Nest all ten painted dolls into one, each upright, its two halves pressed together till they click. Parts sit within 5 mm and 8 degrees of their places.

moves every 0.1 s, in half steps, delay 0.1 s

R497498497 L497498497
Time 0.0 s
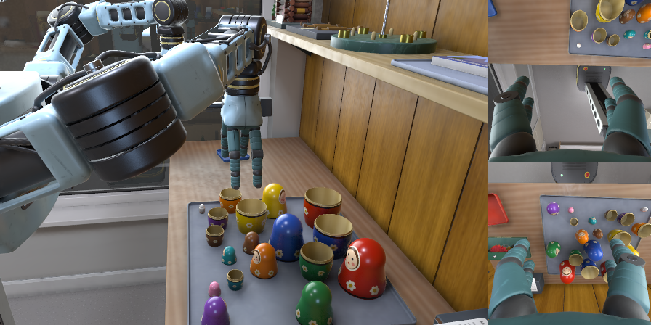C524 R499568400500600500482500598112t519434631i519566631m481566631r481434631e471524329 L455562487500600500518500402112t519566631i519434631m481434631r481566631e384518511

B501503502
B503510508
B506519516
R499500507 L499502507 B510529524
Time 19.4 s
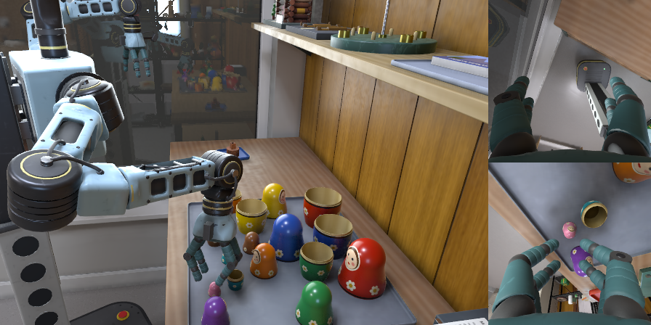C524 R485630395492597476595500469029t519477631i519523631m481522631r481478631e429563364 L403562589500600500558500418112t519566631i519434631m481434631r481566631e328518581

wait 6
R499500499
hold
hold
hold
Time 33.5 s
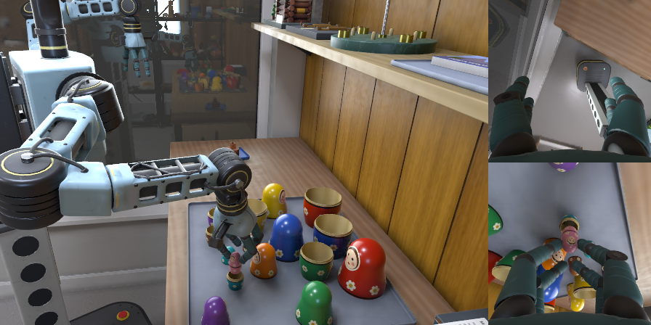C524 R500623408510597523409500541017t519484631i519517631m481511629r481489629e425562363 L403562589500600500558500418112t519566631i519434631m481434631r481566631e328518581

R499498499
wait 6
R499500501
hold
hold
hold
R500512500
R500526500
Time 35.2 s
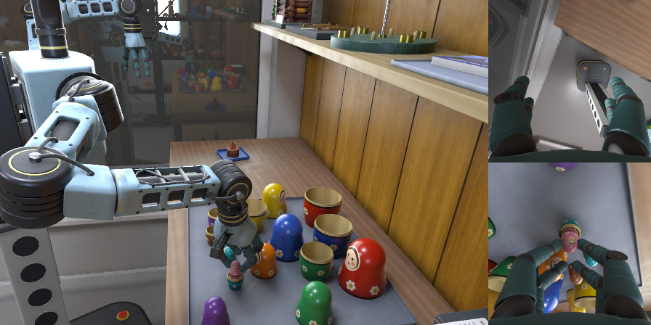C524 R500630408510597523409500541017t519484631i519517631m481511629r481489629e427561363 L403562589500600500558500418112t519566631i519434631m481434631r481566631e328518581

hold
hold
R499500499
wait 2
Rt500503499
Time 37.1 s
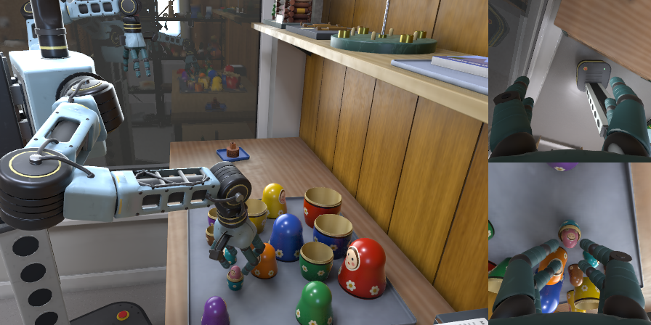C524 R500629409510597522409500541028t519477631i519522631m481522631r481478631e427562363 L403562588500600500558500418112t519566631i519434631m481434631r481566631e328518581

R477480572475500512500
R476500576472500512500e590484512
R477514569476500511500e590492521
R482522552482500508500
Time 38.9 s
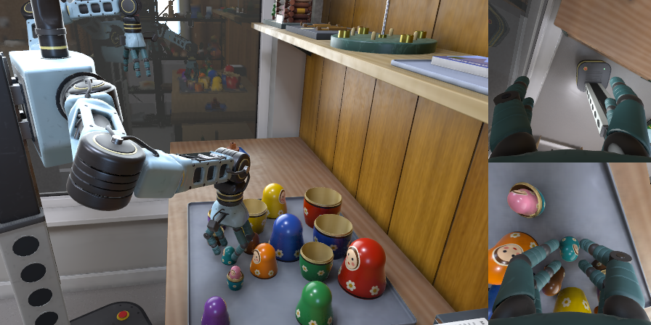C524 R494637426500600500409500541028t519477631i519522631m481522631r481478631e451557368 L403562589500600500558500418112t519566631i519434631m481434631r481566631e328518581

hold
R499504499
hold
hold
Rt500505500i500495500m500495500r500505500
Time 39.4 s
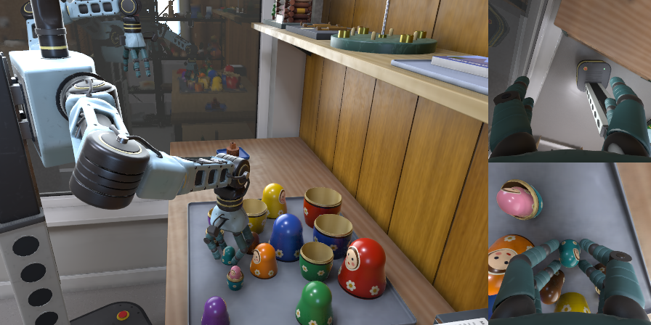C524 R494639426500600500409500541028t519477631i519522631m481522631r481478631e452557369 L403562589500600500558500418112t519566631i519434631m481434631r481566631e328518581

hold
Rt500505500i500495500m500495500r500505500
Rt500505500i500495500m500495500r500505500
Rt500505500i500495500m500495500r500505500
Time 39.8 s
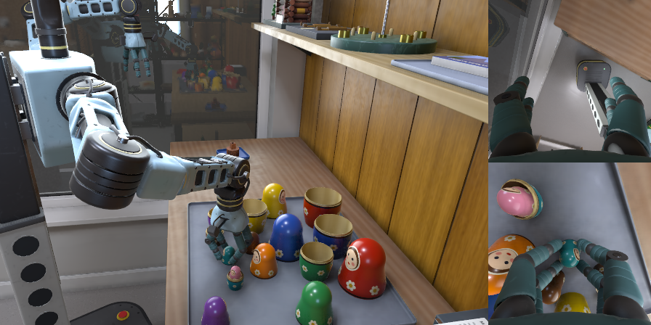C524 R494639426500600500409500541017t519484631i519517631m481516631r481484631e452557369 L403562589500600500558500418112t519566631i519434631m481434631r481566631e328518581

Rt500505500i500495500m500495500r500505500
Rt500505500i500495500m500495500r500505500
Rt500506500i500495500m500495500r500505500
Rt500502499i500497499m500497499r500503499
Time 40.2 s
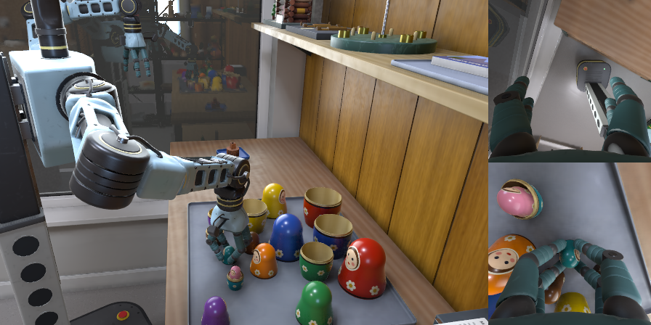C524 R494639426500600500409500541007t519489632i519512632m481512632r481488632e452557369 L403562589500600500558500418112t519566631i519434631m481434631r481566631e328518581

Rt500504497i500492496m500492496r500508496
Rt500505497i500490495m500490495r500510495
Rr500508496
R498492496t500505498i500492497m500492497r500508497
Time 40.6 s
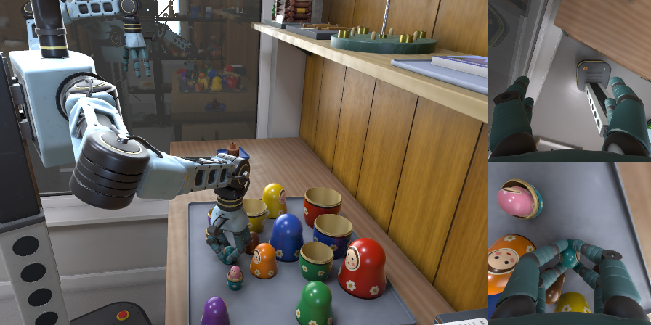C524 R494639426500600500409500541003t519491630i519510630m481509630r481491630e452557369 L403562589500600500558500418112t519566631i519434631m481434631r481566631e328518581

R500478492
R502460480m500494498
R504444466500504500500e456508483
R508432447500506500500e444508481
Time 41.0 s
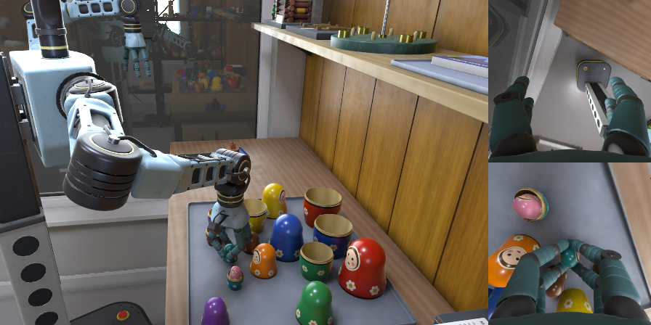C524 R495633423500600500409500541001t519492630i519509630m481508630r481491630e447557367 L403562589500600500558500418112t519566631i519434631m481434631r481566631e328518581

R512426429500508500500e437510482
R514436417500510500500e442508486
R514456417500510500500e447508489
R510484430497508500500
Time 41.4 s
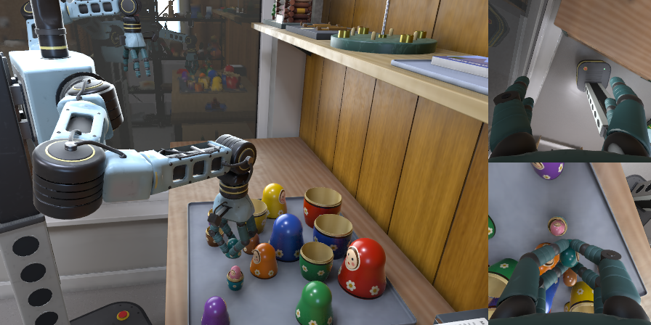C524 R497622410500600501411500546001t519492630i519509630m481508630r481491630e436559364 L403562589500600500558500418112t519566631i519434631m481434631r481566631e328518581

R506508456
R504518479
R501514493
R499506499500500500500
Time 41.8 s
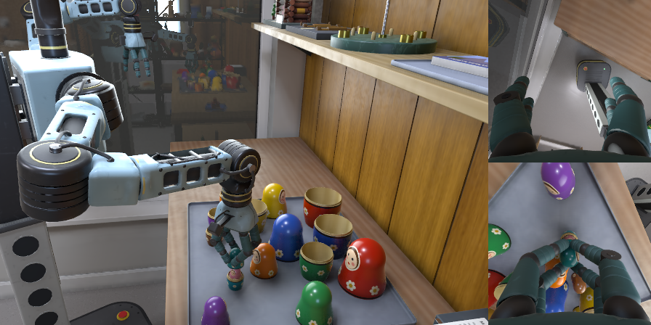C524 R498624405500600500412500548001t519492630i519509630m481508630r481491630e434558364 L403562589500600500558500418112t519566631i519434631m481434631r481566631e328518581

hold
hold
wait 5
R499512499
R500524497
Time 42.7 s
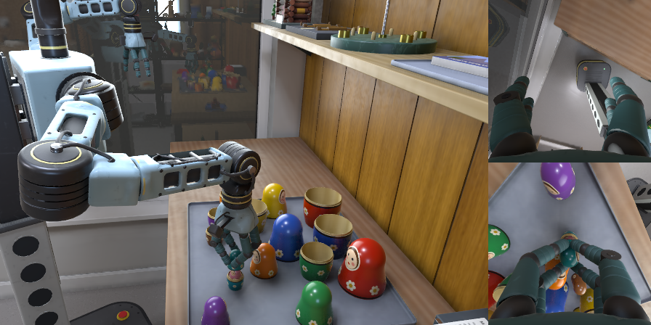C524 R498624405500600500412500548001t519492630i519509630m481508630r481491630e434558364 L403562589500600500558500418112t519566631i519434631m481434631r481566631e328518581

R500530497
R499528499
R497524500
R497518500
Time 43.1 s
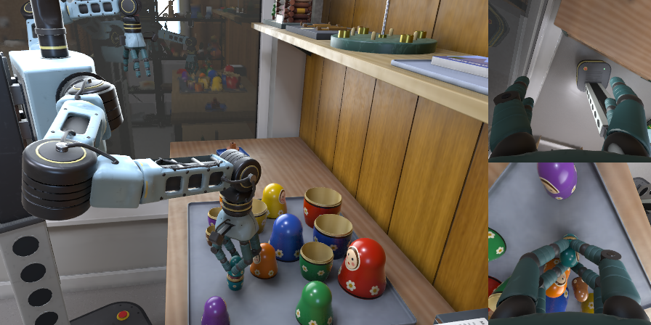C524 R498629404500600500412500548001t519492630i519509630m481508630r481491630e436558364 L403562589500600500558500418112t519566631i519434631m481434631r481566631e328518581

R499516499
R499514499
R499514499
R499518499e501510501
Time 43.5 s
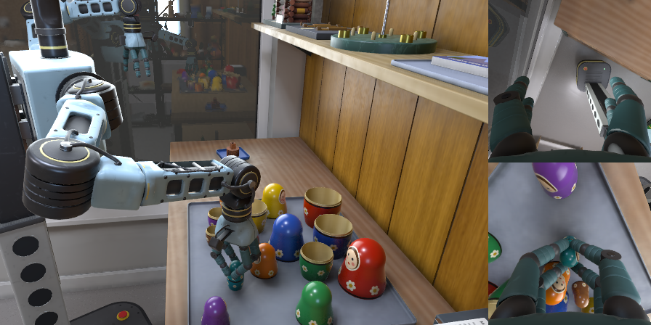C524 R498632405500600500412500548001t519492630i519509630m481508630r481491630e436558364 L403562589500600500558500418112t519566631i519434631m481434631r481566631e328518581

Re501510501
hold
hold
hold
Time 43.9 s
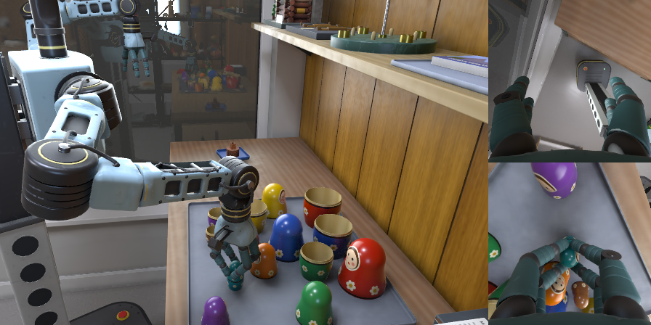C524 R498632405500600500412500548001t519492630i519508629m481507629r481491630e436559364 L402562589500600500558500418112t519566631i519434631m481434631r481566631e328518581

R500510497
R500504497
R500502497
hold
hold
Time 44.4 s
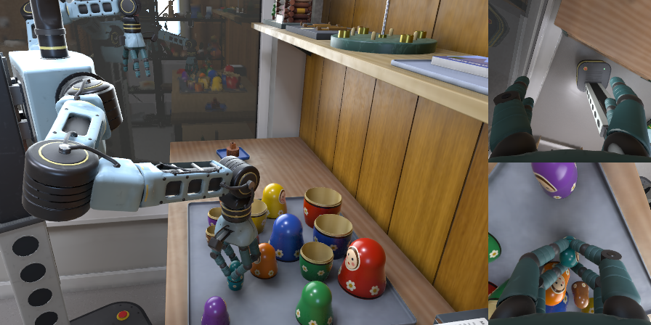C524 R498632405500600500412500548001t519492630i519509630m481507630r481491630e436559364 L403562589500600500558500418112t519566631i519434631m481434631r481566631e328518580

R500500500
R497486503
R495470512
R486454533
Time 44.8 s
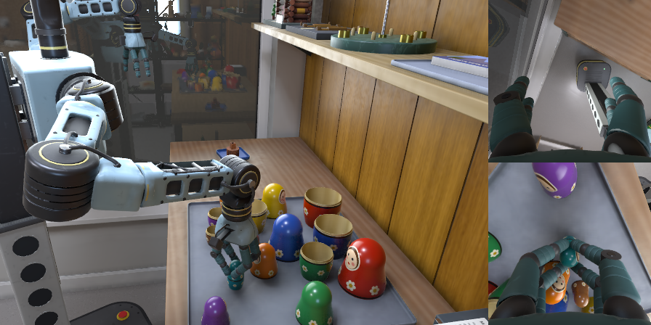C524 R498630405500600500412500548001t519492630i519509630m481507630r481492630e436559364 L403562588500600500558500418112t519566631i519434631m481434631r481566631e328518580

R477448557
R468448585e526500505
R461452603e541502508
R457462613e560496515
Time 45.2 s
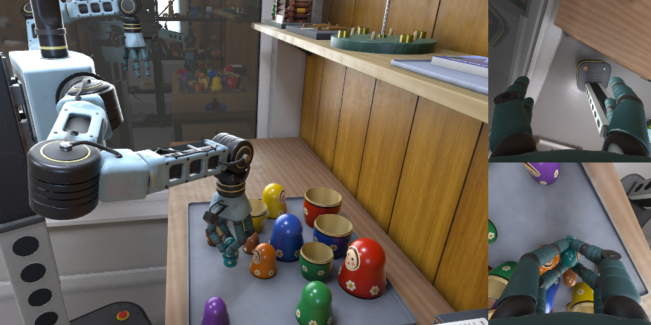C524 R493621418500600500412500548001t519492630i519509630m481507630r481492630e439558365 L403562589500600500558500418112t519566631i519434631m481434631r481566631e328518581

R456474618e577490523
R458486609e582490530
R464496595
R473508570
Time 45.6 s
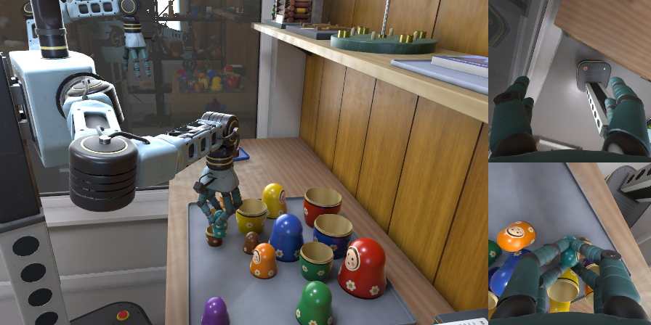C524 R487618437500600499412501548001t519492630i519509630m481507630r481492630e453557369 L403562589500600500558500418112t519566631i519434631m481434631r481566631e328518581

R479516546
R487514523
R495506509
hold
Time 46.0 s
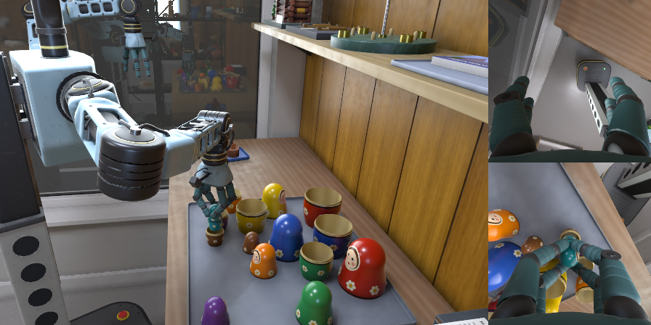C524 R484620444500600500412500548001t519492630i519509630m481507630r481492630e459555372 L403562589500600500558500418112t519566631i519434631m481434631r481566631e328518581

hold
hold
hold
hold
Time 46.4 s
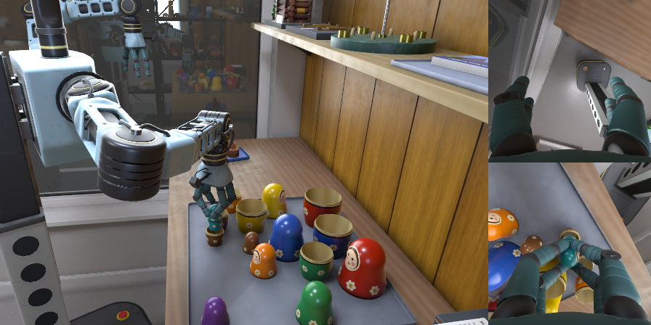C524 R484620444500600500412500548001t519492630i519509630m481507630r481492630e459555372 L403562589500600500558500418112t519566631i519434631m481434631r481566631e328518581

Rt499503499i500492496m500494497
hold
hold
hold
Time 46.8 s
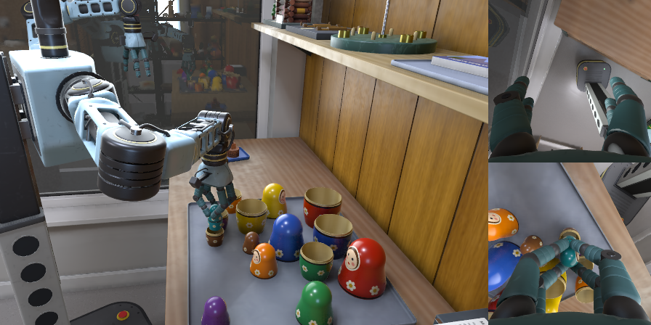C524 R484620444500600500412500548000t519492630i519508629m481507629r481491630e459555372 L403562589500600500558500418112t519566631i519434631m481434631r481566631e328518581

hold
hold
hold
Ri500493498
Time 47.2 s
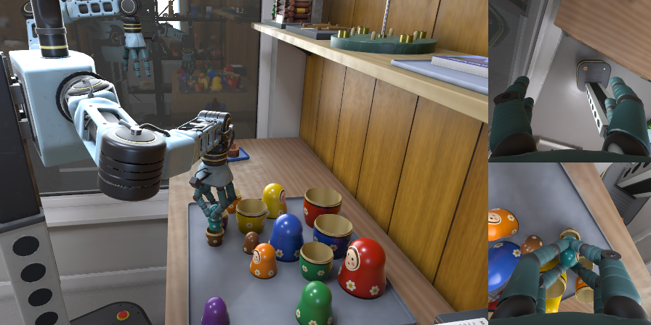C524 R484620444500600500412500548000t519492630i519508629m481507629r481491630e459555372 L403562589500600500558500418112t519566631i519434631m481434631r481566631e328518581

hold
hold
hold
hold
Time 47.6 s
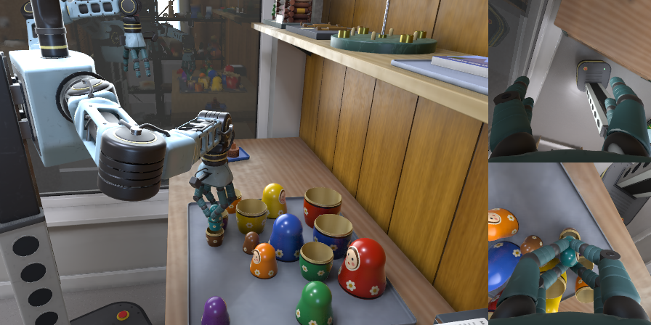C524 R484620444500600500412500548000t519492630i519508630m481507629r481491630e459555372 L403562589500600500558500418112t519566631i519434631m481434631r481566631e328518581

hold
R497516497
R497532497
R497546497
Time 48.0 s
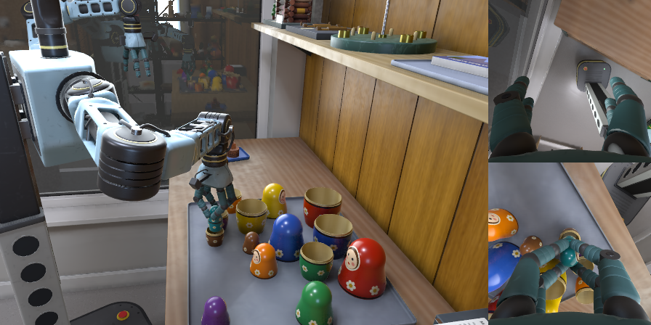C524 R484622443500600500412500548000t519492630i519508630m481507629r481491630e459555372 L403562589500600500558500418112t519566631i519434631m481434631r481566631e328518581

R500548497
R499540499
R499528499
hold
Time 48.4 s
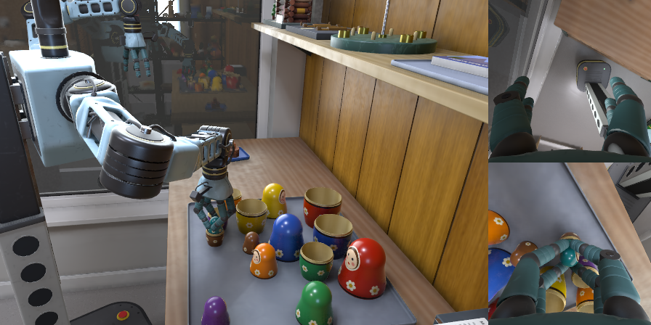C524 R484629443500600500412500548000t519492630i519508630m481507629r481491630e460555373 L403562589500600500558500418112t519566631i519434631m481434631r481566631e328518581

hold
R499500499
hold
hold
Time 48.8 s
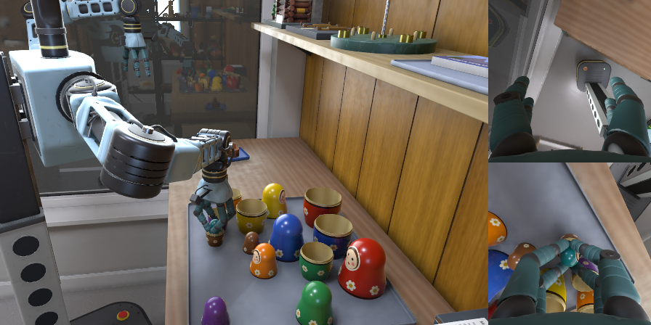C524 R484631443500600500412500548000t519492630i519508630m481507629r481491630e461555373 L403562589500600500558500418112t519566631i519434631m481434631r481566631e328518581

hold
hold
hold
hold
